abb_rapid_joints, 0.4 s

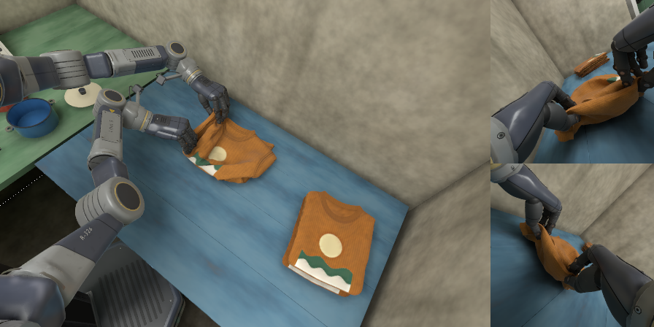R joints -60 59 -39 26 -26 -101 104, 448 199 838, 34 -27 -90, 79 -43 43, 0, tips 16 38 125, 22 52 126, 6 52 127, -13 48 122, -27 49 110. L joints 52 56 -73 44 126 -74 -91, 570 252 838, 12 -52 -85, -42 75 -52, 3, tips 16 -34 125, 21 -52 126, 5 -52 127, -13 -48 122, -28 -49 109. Torso joints 562. Base. Camera 294 -283 1531, 33 42 -84, 87 -48 11
T_ROB_R: MoveAbsJ [-59.5,58.7,-39.4,26.1,-25.7,-101.0,103.6], vmax, fine, tool0;
T_ROB_R: g_MoveTo 0.0;
T_ROB_R: Set_thumb [16.2,38.1,125.0];
T_ROB_R: Set_index [22.2,52.0,126.1];
T_ROB_R: Set_middle [6.5,52.4,126.8];
T_ROB_R: Set_ring [-12.8,47.6,122.1];
T_ROB_R: Set_little [-27.1,48.5,109.6];
T_ROB_L: MoveAbsJ [52.2,56.3,-72.9,43.6,126.1,-73.5,-90.6], vmax, fine, tool0;
T_ROB_L: g_MoveTo 3.0;
T_ROB_L: Set_thumb [15.7,-34.3,125.3];
T_ROB_L: Set_index [21.4,-52.4,126.3];
T_ROB_L: Set_middle [5.1,-52.2,126.8];
T_ROB_L: Set_ring [-13.1,-48.4,122.4];
T_ROB_L: Set_little [-27.8,-49.0,109.1];
Set_torso [562.3];
Set_base [0.0,0.0,0.0];

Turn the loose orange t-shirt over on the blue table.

T_ROB_R: MoveAbsJ [-64.1,61.6,-38.7,15.1,-24.8,-96.4,107.0], vmax, fine, tool0;
T_ROB_R: Set_thumb [19.4,76.2,105.1];
T_ROB_R: Set_index [19.2,29.9,115.8];
T_ROB_R: Set_middle [5.1,39.5,120.0];
T_ROB_R: Set_ring [-12.8,47.6,122.0];
T_ROB_R: Set_little [-27.0,48.5,109.5];
T_ROB_L: MoveAbsJ [51.1,55.2,-71.5,38.8,126.6,-75.8,-94.6], vmax, fine, tool0;
T_ROB_L: g_MoveTo 0.0;
T_ROB_L: Set_thumb [19.4,-72.6,106.5];
T_ROB_L: Set_index [18.6,-28.7,115.0];
T_ROB_L: Set_middle [5.0,-39.9,120.1];
T_ROB_L: Set_ring [-12.8,-47.0,121.8];
T_ROB_L: Set_little [-27.7,-49.4,109.1];
